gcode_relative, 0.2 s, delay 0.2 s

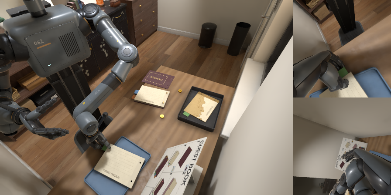R 430 -171 363, 41 89 21, 87 -31 -38, 96, tips 17 -13 122, 29 106 123, 6 107 125, -18 107 121. L 455 -76 29, 52 19 -83, 77 32 55, 36, tips 16 -21 123, 26 -73 125, 6 -73 125, -13 -40 67. Camera 912 -153 812, -52 43 -73, 68 73 -5

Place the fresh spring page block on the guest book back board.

T2 G91 G1 X4.7 Y2.3 Z2.5 A0.7 B-1.9 C0.2 S36.6
